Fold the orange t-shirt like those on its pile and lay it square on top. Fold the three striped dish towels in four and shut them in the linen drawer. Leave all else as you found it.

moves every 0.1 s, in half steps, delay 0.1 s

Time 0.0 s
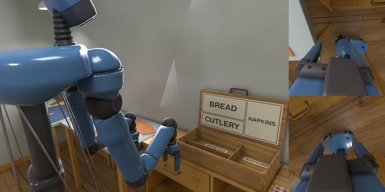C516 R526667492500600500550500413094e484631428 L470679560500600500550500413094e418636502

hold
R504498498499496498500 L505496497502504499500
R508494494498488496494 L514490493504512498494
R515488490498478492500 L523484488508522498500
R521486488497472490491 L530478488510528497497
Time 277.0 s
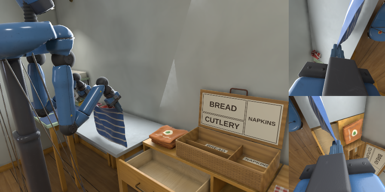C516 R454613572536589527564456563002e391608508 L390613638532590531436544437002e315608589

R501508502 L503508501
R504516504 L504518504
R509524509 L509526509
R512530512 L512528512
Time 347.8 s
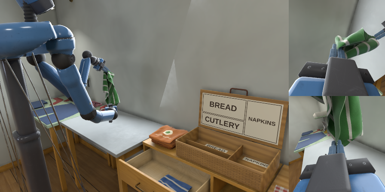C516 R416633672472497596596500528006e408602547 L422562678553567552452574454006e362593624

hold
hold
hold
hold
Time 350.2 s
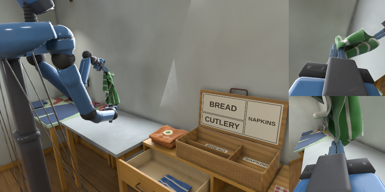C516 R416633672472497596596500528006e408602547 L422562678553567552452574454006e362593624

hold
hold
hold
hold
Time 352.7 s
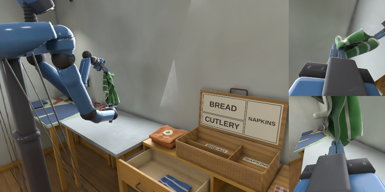C516 R416633672472497596596500528006e408602547 L422562678553567552452574454006e362593624

hold
hold
hold
hold
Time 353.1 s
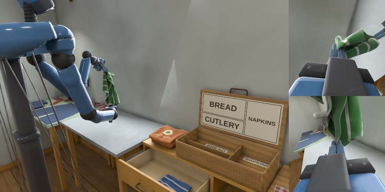C516 R416633672472497596596500528007e408602547 L422562678553567552452574454006e362593624

hold
hold
hold
hold
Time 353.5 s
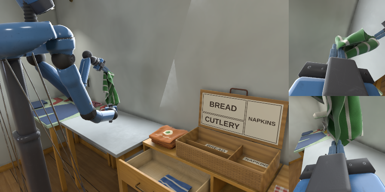C516 R416633672472497596596500528006e408602547 L422562678553567552452574454006e362593624

hold
hold
hold
hold
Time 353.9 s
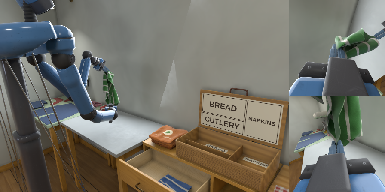C516 R416633672472497596596500528006e408602547 L422562678553567552452574454006e362593624

hold
hold
hold
hold
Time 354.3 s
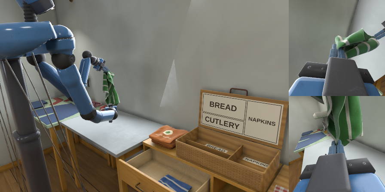C516 R416633672472497596596500528006e408602547 L422562678553567552452574454006e362593624

hold
hold
hold
hold
hold
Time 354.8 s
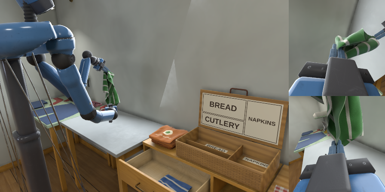C516 R416633672472497596596500528006e408602547 L422562678553567552452574454006e362593624

hold
hold
hold
hold
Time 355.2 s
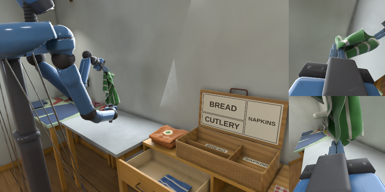C516 R416633672472497596596500528006e408602547 L422562678553567552452574454006e362593624

hold
hold
hold
hold
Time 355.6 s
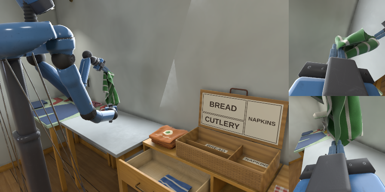C516 R416633672472497596596500528007e408602547 L422562678553567552452574454006e362593624

hold
hold
hold
hold
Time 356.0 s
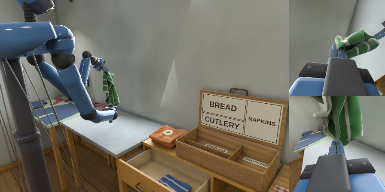C516 R416633672472497596596500528006e408602547 L422562678553567552452574454006e362593624

hold
R503498496501500493500 L496500504
R507496492503498483500 L489500510
R513494487504496476500 L486500516499500498500
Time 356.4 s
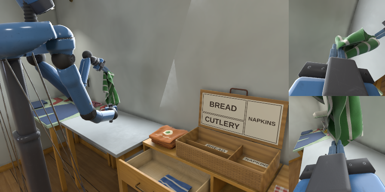C516 R416633672472498596596496528006e408603546 L422562678553567552452574454006e361593624

R517494485503496470500 L482500518
R517490485504496467500 L482500518497500499500
R517488485504498467500 L482502518
R517486485504498467500 L483504520
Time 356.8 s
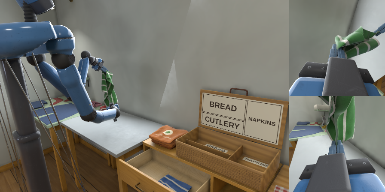C516 R420631668469503595590470530007e409604543 L417563683554567551452574453006e358594627

R517484485504496467500 L484504517499502498500
R517482485504496467500 L484504517
R516480488502496468500 L486504516
R518478487502496468500 L486504516499500498500
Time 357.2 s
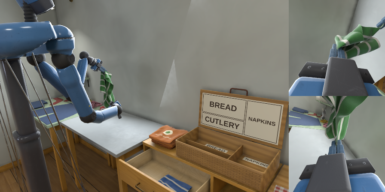C516 R424627665468509594579447532006e409605540 L414564687555567550453574453006e355594629

R518476487504498467500 L487506513
R518476487504498467500 L488506512
R519476488504496467500 L490506512497500499500
R519474488504496467500 L490508512
